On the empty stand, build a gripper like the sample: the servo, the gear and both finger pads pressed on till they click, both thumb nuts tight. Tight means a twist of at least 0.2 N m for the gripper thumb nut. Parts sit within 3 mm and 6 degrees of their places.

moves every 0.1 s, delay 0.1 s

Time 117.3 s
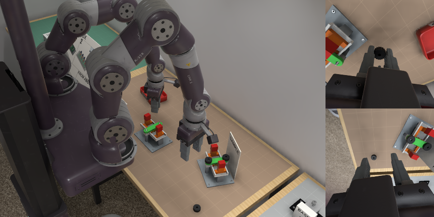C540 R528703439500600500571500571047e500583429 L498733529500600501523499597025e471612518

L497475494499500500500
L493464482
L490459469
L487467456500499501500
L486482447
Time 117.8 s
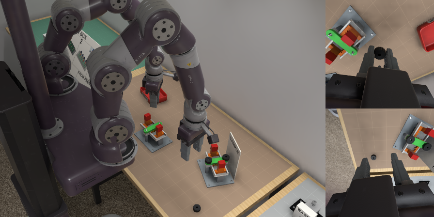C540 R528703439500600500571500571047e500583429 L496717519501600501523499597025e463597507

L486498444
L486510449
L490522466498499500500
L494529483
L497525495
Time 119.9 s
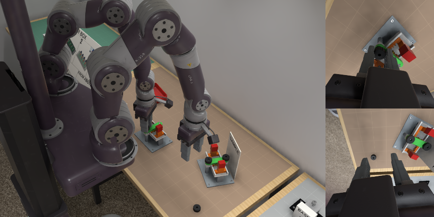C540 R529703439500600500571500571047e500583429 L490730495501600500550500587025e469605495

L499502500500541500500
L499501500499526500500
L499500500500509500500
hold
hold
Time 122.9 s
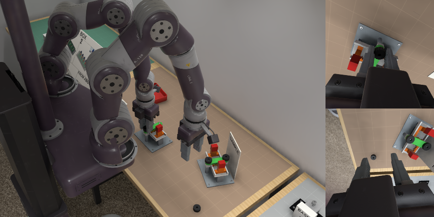C540 R529703439500600500571500571047e499583429 L489730495501600500436500576024e469606495

L499499500500549501500
L499499500500531501500
L499499500500511500500
hold
hold
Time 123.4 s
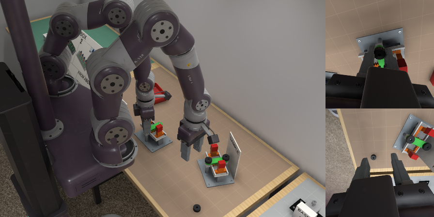C540 R529703439500600500571500571047e499583429 L489730495500600500477500597024e470606495

L499499500500500500515
L499499500500496500507
L499499500500476500500
L499500500500455500500
L499500500501446500500
L498499500501445500500
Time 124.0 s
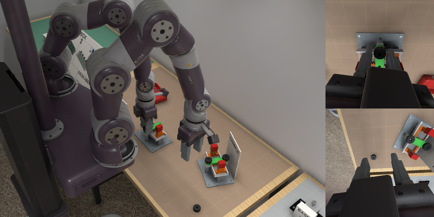C540 R529703439500600500571500571047e499583429 L490730495500600500437500578031e470606495

L498499500500444500500
L498500500500444500500
L499499500501444500500
L500499500501445500500
L499499500500445499500
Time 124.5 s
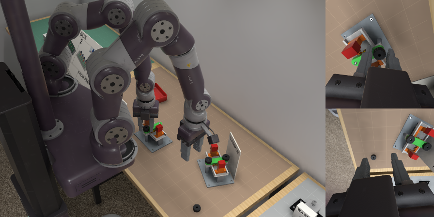C540 R529703439500600500571500571047e499583429 L489730495499600501401500485031e469606495

L498499500500444499500
L498499500500445500500
L499500500500445500500
L499500500500444500500
L499499500500444500500
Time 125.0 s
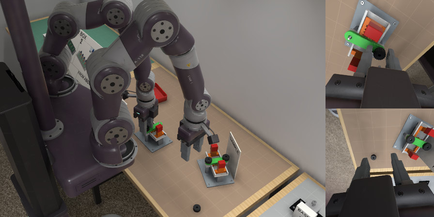C540 R529703439500600500571500571047e499583429 L489730495500600500463500407031e469606495

L499499500500445500500
L499499500500444500500
L499500500500444500500
L499500500500445500500
L499499500500445500500
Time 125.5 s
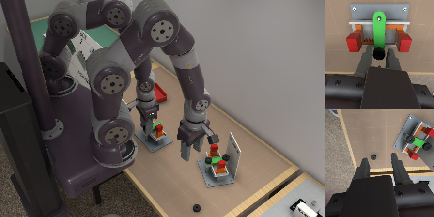C540 R529703439500600500571500571047e499583429 L490730495499600499562500422031e469606495

L498499500501445500500
L498499500501445500500
L499499500500445499500
L500499500500444499500
L499499500500444500500
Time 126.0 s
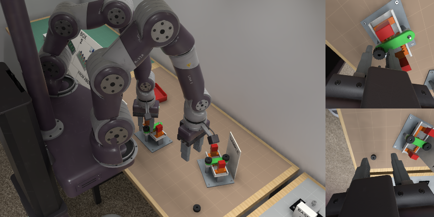C540 R529703439500600500571500571047e499583429 L489730495500600499599500514031e469606495

L499499500500445500500
L499500500501445500500
L499500500501445500500
L498499500500449499468
L498499500500468499500
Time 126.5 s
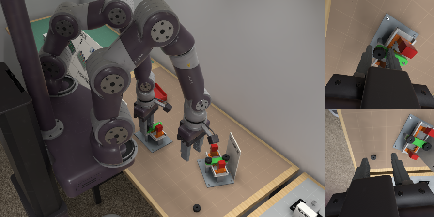C540 R529703439500600500571500571047e499583429 L490730495500600500538500592031e470606495

L498500500500493500500
L498500500500522500500
L498500500500544500500
L499500500500555500500
L499500501500556500500
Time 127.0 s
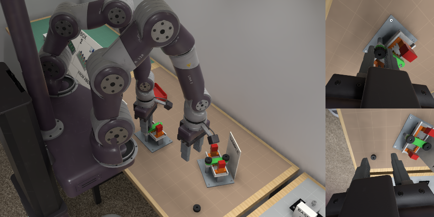C540 R529703439500600500571500571047e499583429 L490730495501600500560500580024e470606495

L499500501500555500500
L499500501500556500500
L499500501500556500500
L499500501500555500500
L500499501500555500500
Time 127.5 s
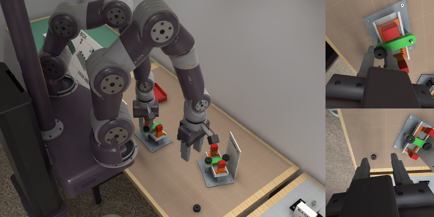C540 R529703439500600501571500571047e499583429 L489730495500600500599500488024e469606495

L500499501500556500500
L500499501500556500500
L500499501500556501500
L501499501500556501500
L501499501500555500500
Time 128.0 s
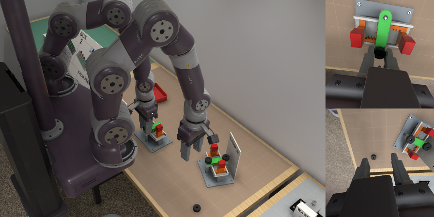C540 R529703439500600500571500571047e499583429 L489730495499600500539500408024e469606495

L501499501500556500500
L501499500500556500500
L501499500499556500500
L501499500499555500500
L501499500499555500500
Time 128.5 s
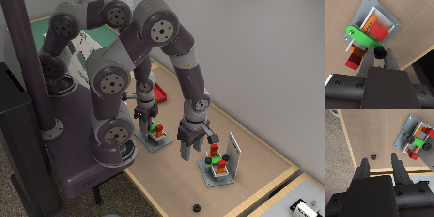C540 R528703439500600500571500571047e499583429 L489730495499600501440500420024e470606495

L501499499499556500500
L500499499499556500500
L500499499499556500500
L500499499499555500500
L500499499499555500500
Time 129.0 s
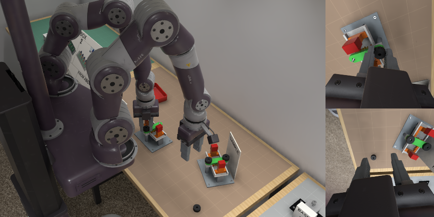C540 R529703439500600500571500571047e499583429 L489730496500600501401500512024e470606495

L499499499500556500500
L499499499500556500500
L499499499500555500500
L499499499500552500500
L499499499500533501500
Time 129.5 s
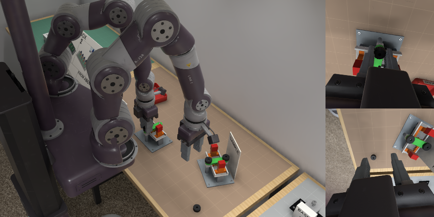C540 R529703439500600500571500571047e499583429 L490730495501600501460500591024e471605495

hold
L499499500500502500500
hold
hold
L499499500500499500515
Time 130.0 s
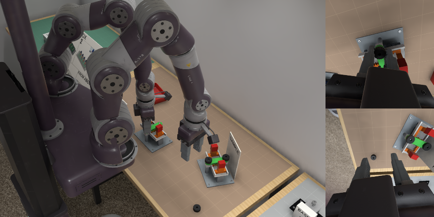C540 R529703439500600500571500571047e499583429 L490730495500600500478500598024e471605495

L498499500500495500508
L498499500500476500500
L499499500500456500500
L499499500500446500500
L499499500500444499500
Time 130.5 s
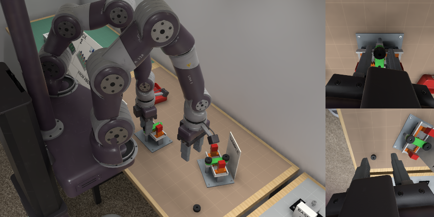C540 R529703439500600500571500571047e499583429 L490730495500600500438500578032e471605495

L499500500501444500500
L499500500501444500500
L498499500500445500500
L498499500500445500500
L499499500500444500500
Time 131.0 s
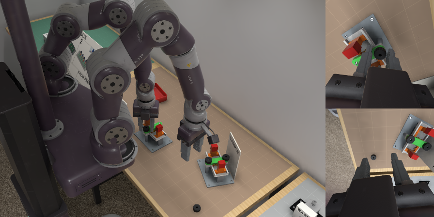C540 R529703439500600500571500571047e499583429 L489730495500600500401500485032e470606495

L499499500500444500500
L499499500500445500500
L499500500501445500500
L499500500501444500500
L498499500500445500500
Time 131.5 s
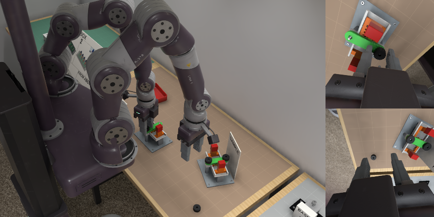C540 R529703439500600500571500571047e499583429 L490730495499600500463500407032e470606495

L498499500500444500500
L499499500500444500500
L499499500500444499500
L499499500500445499500
L499500500500445500500
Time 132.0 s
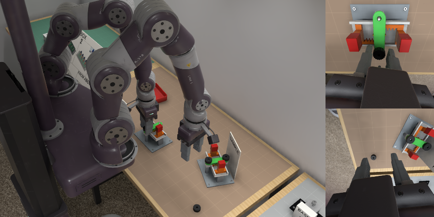C540 R529703439500600500571500571047e499583429 L489730495500600500562500422032e470606495

L499500500500445500500
L499499500500444500500
L499499500500444500500
L499499500501445500500
L498499500501445500500
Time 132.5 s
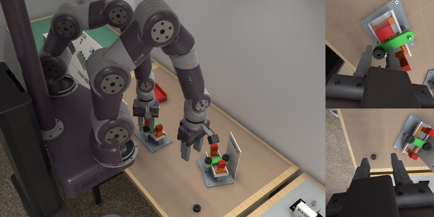C540 R529703439500600500571500571047e499583429 L490730495500600499599500515032e471606495

L498500500500445500500
L499500500500444499500
L499499500501444499500
L499499500501448500468
L499499500500468500500
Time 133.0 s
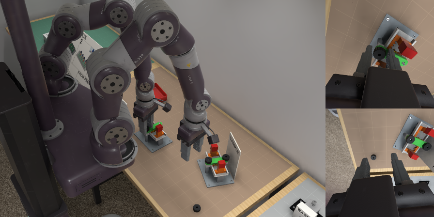C540 R529703439500600500571500571047e499583429 L489730495500600500538500593032e471605495

L499499500500493500500
L499499500500522500500
L499499500500545500500
L499499500499555500500
L499499500499556500500
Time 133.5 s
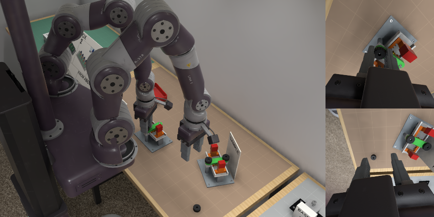C540 R529703439500600500571500571047e499583429 L489730495500600500560500580025e471605495

L499499500499556500500
L499499500499555500500
L499499500499555500500
L500499500500555500500
L500499501500555500500
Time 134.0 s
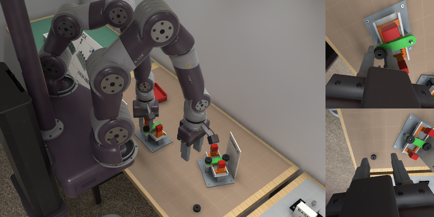C540 R529703439500600500571500571047e499583429 L489730495500600500599500488025e471606495

L500499501500556500500
L500499501500556500500
L500499500500556501500
L500499500500556501500
L500499500500556500500
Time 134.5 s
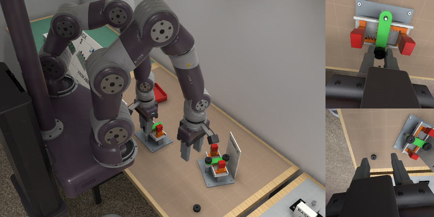C540 R528703439500600500571500571047e499583429 L489730495499600500540500408025e471606495

L500499500500555500500
L500499500500556500500
L500499500499556500500
L500499500499556500500
L500499500499556500500
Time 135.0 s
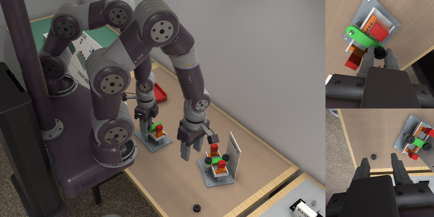C540 R528703439500600500571500571047e499583429 L489730495499600500440500420025e471606495

L500499500500556500500
L500499500500556500500
L500499500499555500500
L500499500499556501500
L500499500500556500500
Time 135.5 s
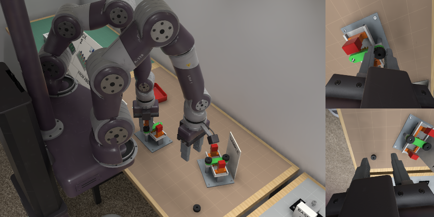C540 R529703439500600500571500571047e499583429 L489731495500600500401500511025e472605495

L500499500500555500500
L500499500500555500500
L499499500500556500500
Re501500500 L499499500500552500500e497500500
L499499500500532500500
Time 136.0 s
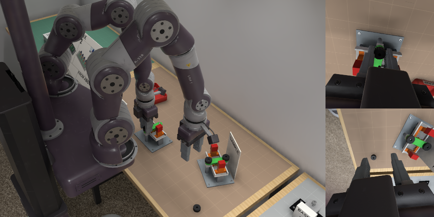C540 R529703439500600500571500571047e500583429 L489731495501600500459500591025e472605495

L499499500500511500500
L499499500500502500500
hold
hold
L499499500501499500514
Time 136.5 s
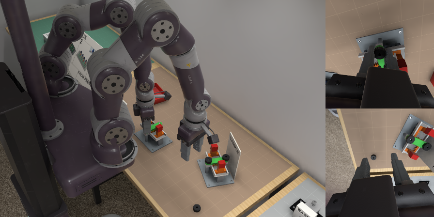C540 R529703439500600500571500571047e500583429 L489731495501600500478500597024e471605495

L499499500501495500507
L499499500500476500500
L499499500500456500500
L499499501500447500500
L498499500500445500500
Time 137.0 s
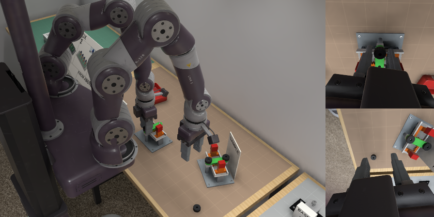C540 R529703439500600500571500571047e500583429 L490730495501600500437500578031e471605495

L498499500501444500500
L499499500501444500500
L499499500500444500500
L499499500500444500500
L498500500500445500500
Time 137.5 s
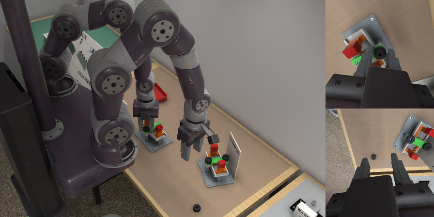C540 R529703439500600500571500571047e500583429 L490730495500600501401500485032e470606495

L498500500500445500500
L499499500500445500500
L499499500500444500500
L499499500500444500500
L499499500500444500500
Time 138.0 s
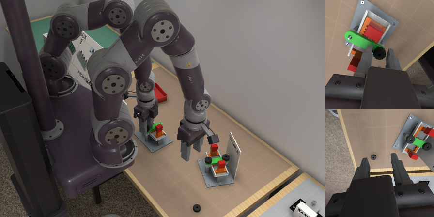C540 R529703439500600500571500571047e500583429 L489730495499600500464500407032e470606495

L499499500500445500500
L499500500500445500500
L499500500501445500500
L499499500501444500500
L499499500500444499500
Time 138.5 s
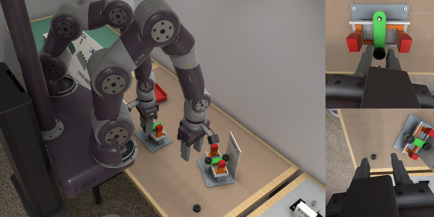C540 R529703439500600500571500571047e500583429 L490730495499600500562500422032e471606495

L499499500500445499500
L498499500500445500500
L498500500500444500500
L498500500500444500500
L499499500500445500500
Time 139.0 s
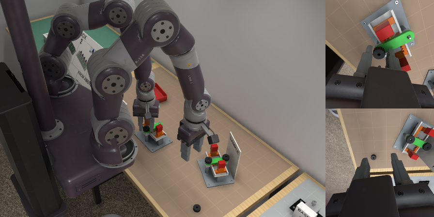C540 R529703439500600500571500571047e500583429 L489730495500600499599500515032e471606495

L499499500501445500500
L499499500501444500500
L499499500500445499500
L499499500500448499468
L499500500500468500500
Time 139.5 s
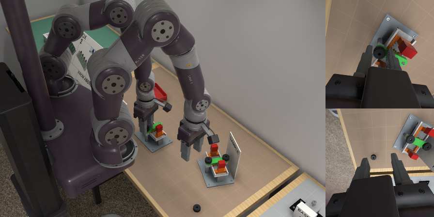C540 R529703439500600500571500571047e500583429 L490730495501600500538500593031e471605495

L499500500500493500500
L499500500500522500500
L499500500500545500500
L499500500500555500500
L499500500500556500500
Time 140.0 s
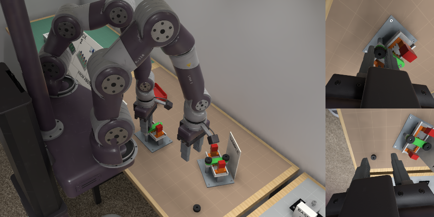C540 R529703439500600500571500571047e500583429 L489730495500600500560500580024e471605495

L499500501500555500500
L499500501499556500500
L499500501499556500500
L499500501500555500500
L500500501500555500500
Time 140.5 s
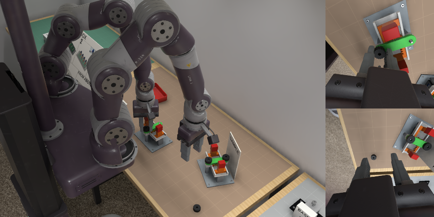C540 R529703439500600501571500571047e500583429 L489730495500600499599500488024e470606495

L500500501500556500500
L500500501500556500500
L500500501500556500500
L500500501500556500500
L500499501500555500500
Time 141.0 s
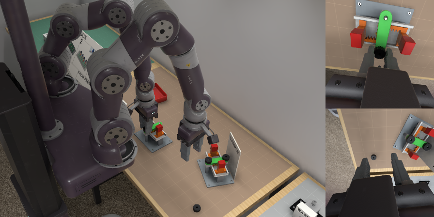C540 R528703439500600500571500571047e500583429 L489730495500600500539500408024e470606495

L500499500500555500500
L500499500499556500500
L501499500499556500500
L500499500500555500500
L500499500500555500500
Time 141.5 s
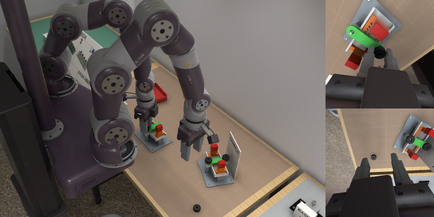C540 R528703439500600500571500571047e500583429 L489730495500600500441500420024e470606495

L500499500500556500500
L500499500500556500500
L500499499500556501500
L500499499500556501500
L500499499499556500500
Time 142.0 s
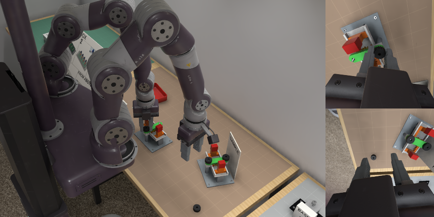C540 R528703439500600500571500571047e500583429 L489730495500600501401500511024e471605495

L500499499499555500500
L499499499500555500500
L499499499500556500500
L499499500500552500500
L499499500500532500500
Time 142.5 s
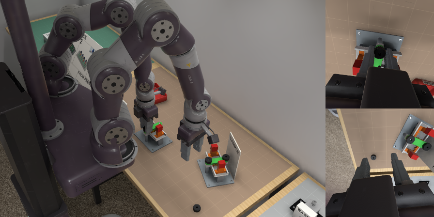C540 R529703439500600500571500571047e500583429 L490730495500600500459500591024e472605495

L499499500500512500500
hold
hold
L499499500500499500514
L499499500500495500507
